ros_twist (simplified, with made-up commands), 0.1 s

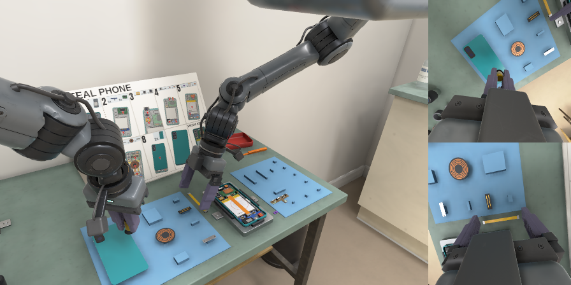R 309 51 30, 1 37 -93, 100 0 1, 94. L 225 256 102, 19 -19 -96, -70 -71 0, 14. Base. Camera -221 378 521, 71 -52 -47, -57 -82 4

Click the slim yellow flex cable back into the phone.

right_twist: {linear: {x: 0.000, y: 0.000, z: 0.000}, angular: {x: 0.00, y: 0.00, z: 0.00}}
right_gripper: {position: 0.094}
left_twist: {linear: {x: 0.000, y: 0.000, z: 0.000}, angular: {x: 0.00, y: 0.00, z: 0.00}}
left_gripper: {position: 0.000}
cmd_vel: {linear: {x: 0.000, y: 0.000}, angular: {z: 0.00}}
